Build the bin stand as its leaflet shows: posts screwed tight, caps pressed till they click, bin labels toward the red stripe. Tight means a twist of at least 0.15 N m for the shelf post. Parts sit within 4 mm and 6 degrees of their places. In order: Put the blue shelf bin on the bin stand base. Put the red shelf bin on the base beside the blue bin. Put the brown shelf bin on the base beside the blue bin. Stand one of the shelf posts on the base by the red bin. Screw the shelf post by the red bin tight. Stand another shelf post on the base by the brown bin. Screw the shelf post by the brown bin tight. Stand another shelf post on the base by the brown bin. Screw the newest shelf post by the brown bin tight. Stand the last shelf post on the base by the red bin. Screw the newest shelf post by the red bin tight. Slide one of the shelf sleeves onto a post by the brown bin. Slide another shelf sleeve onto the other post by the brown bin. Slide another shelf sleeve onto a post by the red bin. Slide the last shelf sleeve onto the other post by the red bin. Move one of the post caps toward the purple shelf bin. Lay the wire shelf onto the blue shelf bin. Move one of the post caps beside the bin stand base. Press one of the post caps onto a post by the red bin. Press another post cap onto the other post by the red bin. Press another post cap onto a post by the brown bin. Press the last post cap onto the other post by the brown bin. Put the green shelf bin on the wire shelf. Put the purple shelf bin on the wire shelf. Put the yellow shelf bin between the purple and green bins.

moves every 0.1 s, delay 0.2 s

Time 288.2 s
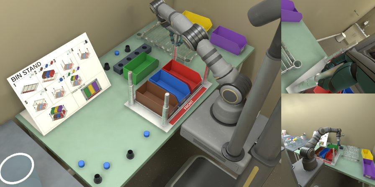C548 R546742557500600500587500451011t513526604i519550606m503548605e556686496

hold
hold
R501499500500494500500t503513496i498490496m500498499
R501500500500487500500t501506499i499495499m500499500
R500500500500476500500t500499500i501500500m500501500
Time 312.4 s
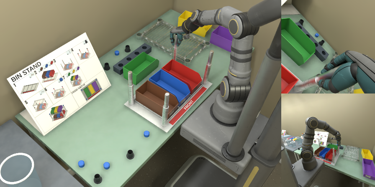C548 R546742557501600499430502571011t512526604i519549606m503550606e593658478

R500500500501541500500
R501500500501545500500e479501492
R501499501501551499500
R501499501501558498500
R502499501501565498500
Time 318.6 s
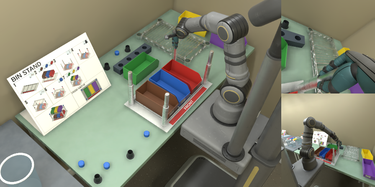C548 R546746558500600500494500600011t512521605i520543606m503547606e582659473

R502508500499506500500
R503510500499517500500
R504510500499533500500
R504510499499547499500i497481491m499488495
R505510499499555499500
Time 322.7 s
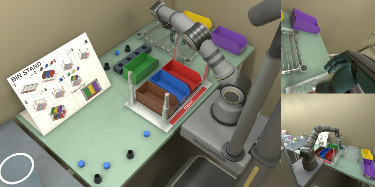C548 R549740557500600500599500489036t512515604i518564605m504563605e556679488

R500463501
R499451498500498500500
R493447484500491500500
R486451466500482500500
R478464446500473500500
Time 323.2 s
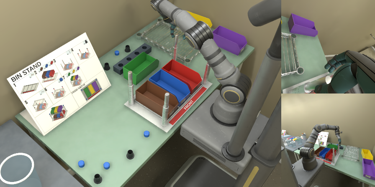C548 R549729557500600501599500490042t513512604i518566605m504567605e557677488

R473478433499466500500
R470490426499462500500
R469497423499459499500
R469500422499459499500
R469501422500459500500
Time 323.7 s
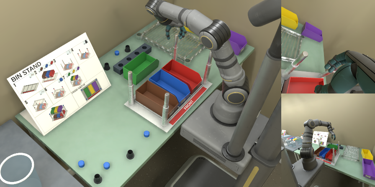C548 R539718535500600501596500528042t513512604i518566605m504567605e567664470

R469502422499459500500
R468503422499459500500
R468504423499459500500
R468505423499459500500
R469506423499460500500
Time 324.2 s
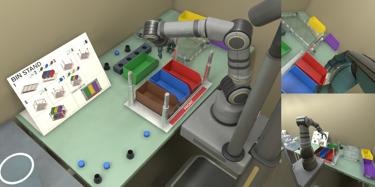C548 R527718505500600501566499575042t513512604i518566605m504567605e584657461

R469507422499460500500
R469508422499460500500
R468510422499459500500
R469512423499459500500
R469514424499460500500
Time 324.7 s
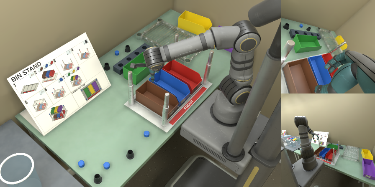C548 R514721474500600501518499598042t513512604i518566605m504567605e588656458

R469517424499460500500
R469521425499461500500
R469526427499461500500
R471532429499462500500
R472540434499465501500
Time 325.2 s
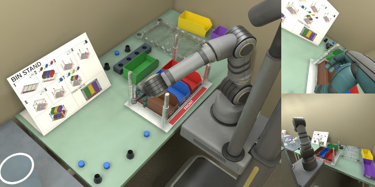C548 R502727444501600501464500593042t513512604i518566605m504567605e583657453

R476549440499468501500
R481556455499476501500
R487561469499483500500
R493559485499491500500
R497554495
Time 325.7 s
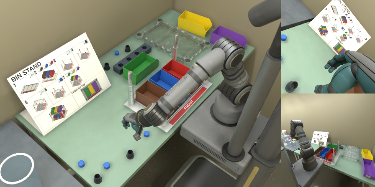C548 R493744420500600501429500570042t513512604i518566605m504567605e573662444

R499544500
R499534502
R499521502
hold
hold
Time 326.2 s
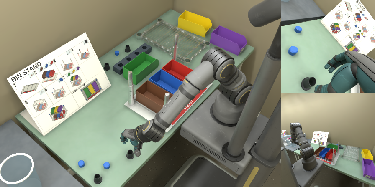C548 R491763417501600500425500566042t513512604i518566605m504567605e565668438

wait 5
R500499502
hold
hold
R500508502
R499517502
R499524502
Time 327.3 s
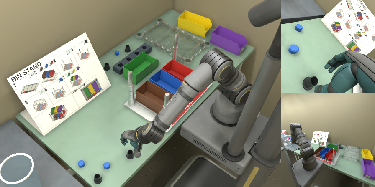C548 R491765418500600500425500566042t513512604i518566605m504567605e564669437

R499525502499500501500
R500522502
R500519502
R500514501
R500510501
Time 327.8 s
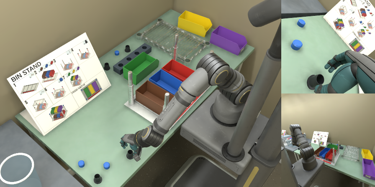C548 R491772418500600500425500566042t513512604i518566605m504567605e561672435

R500505501500500500500
hold
hold
hold
Rt500503500i500497500m500498500
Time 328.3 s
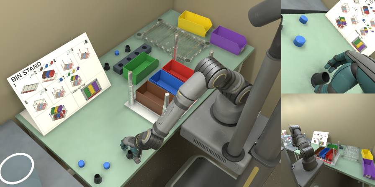C548 R491777418500600500425500566042t513512604i518566605m504567605e559674433

Rt500506500i500495500m500495500
hold
Ri500495500m500495500
Rt500504500i500496500m500495500
Ri500496500
Rt500504500i500496500m500495500
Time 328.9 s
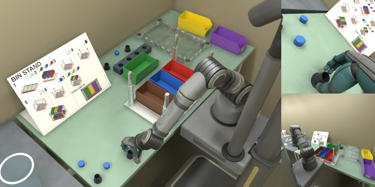C548 R491777418500600500425500566031t513518604i518560605m504562605e559674433

Rt500504500i500496500m500495500
Rt500504500i500496500
Rt500504500i500496500m500495500
Rt500499500i499500500m500495500
Rt500504499i500498499m500499499
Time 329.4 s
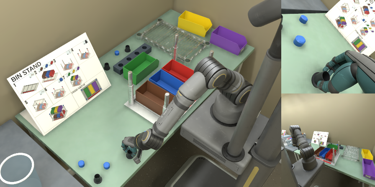C548 R491777418500600500425500566021t513522605i518555605m504555605e559674433

Rt500509498i499495499m500499499
Rt501513497i500494498
R500499501t501509498i500496499
R500493501t501509498i500494499m500496499
R500485501
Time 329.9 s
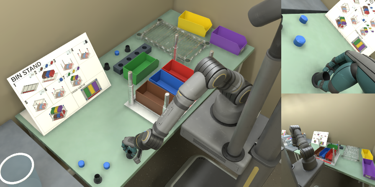C548 R491777418500600500425500566019t513523604i518554605m504555605e559674433

R501473501i499493498
R501461502
R503447503500502500500t501510498
R504436505500504500500
R508427509500508500500
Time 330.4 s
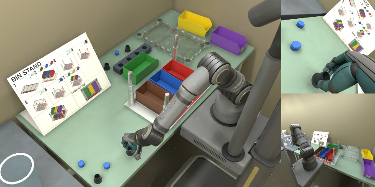C548 R491768418500600500425500566019t513523604i517554605m504554605e562671435

R511423513500511500500t501512497i500493498
R517423518500516499500
R522425524500521499500t501512496m500496498
R529429531500528499500
R535435537500534499500
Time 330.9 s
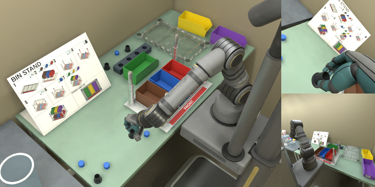C548 R495740422499600500434500575018t513523605i518554605m504554605e573662444

R539445542500540499500
R542456545501543499500
R544467547501545499500
R545476548501545499500
R544484547501544499500
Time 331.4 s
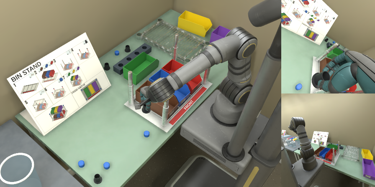C548 R508718436499600499476501597018t513523604i518554605m503554605e584657451

R541491544501541499500
R535499538501536499500
R529507532500530499500
R521515523500521499500
R513519515500513499500
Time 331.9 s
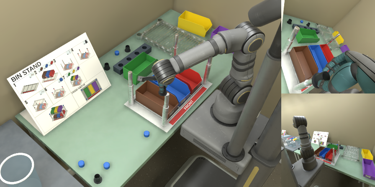C548 R524713453499600500529500596018t513523604i518554605m503554605e591656456

R506516508
hold
hold
R501501502500501500500
hold
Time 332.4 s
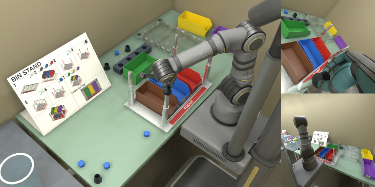C548 R528719457500600500543500590018t513523604i518554605m503554605e592656458

hold
R500501501
R499502502
R499503502
R499503502
R500504501
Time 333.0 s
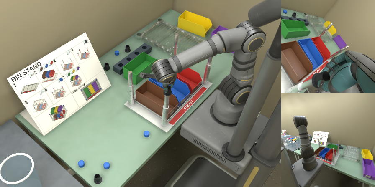C548 R528719457500600500544500590018t513523604i518554605m503554605e592656458

R500505501
R500506501
R500508501
R500512501
R501516501
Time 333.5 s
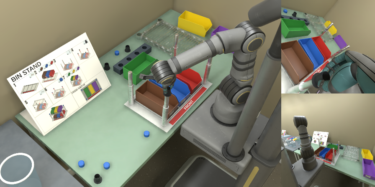C548 R528721458500600500544500590018t513523604i518554605m503554605e591656457

R501523501
R500528501
R500533501
R500533501
R500530502
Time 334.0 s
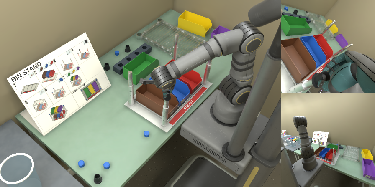C548 R528728457500600500544500590018t513523604i518554605m503554605e589656457

R500525502
R500518502
R500513501
hold
R500504501t502512497i499492498
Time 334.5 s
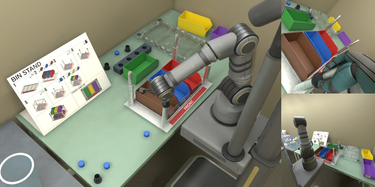C548 R528739457501600500544500590018t512523604i518554605m503554605e585657455

hold
hold
hold
R500499502t501506499i500496499m500498500
Rt500501500i501500500m500500501
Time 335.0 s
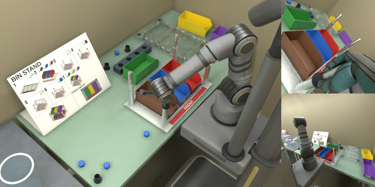C548 R528741457500600500544500590018t513523604i517554605m503554605e585657454

R500498502t500499500i500501500m500501500
R500498501t500499500i500502500m500502500
Rt500498500i499502500m500503499
Rt500498500i500503500m500503500
Rt500492500i500509500m500508500
Rt500492500i500510500m500509500
Ri500508500m500508500
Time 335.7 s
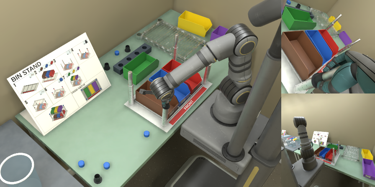C548 R528740457500600500544500590024t512520604i517556605m503557605e585657455

hold
R500499501
R500492501
R501482501500499500500
R501466501
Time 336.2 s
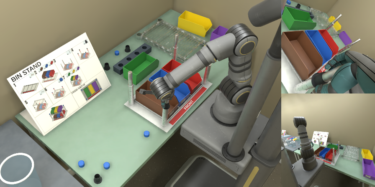C548 R528740457500600500544500590041t512513604i517566605m503566605e585657455

R500452501
R492445493500493500500
R481444482500485500500
R466458468500474500500
R454474456501465500500
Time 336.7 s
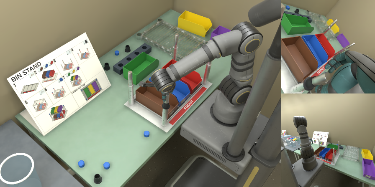C548 R528728457500600500542500591041t512513604i517566605m503566605e590656457

R446490448501459500500
R443499444500457500500
R442505442500455500500e470512474
R442508442499455500500
R441512442500454501500
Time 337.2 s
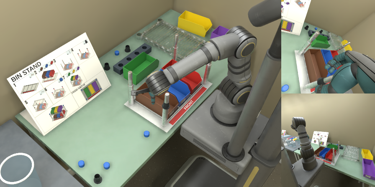C548 R511717441500600501501499600041t512513604i517566605m503566605e582658451

R441514443499455501500
R441519443499455501500
R442524444499455501500
R443531445499456501500
R446538447499457501500
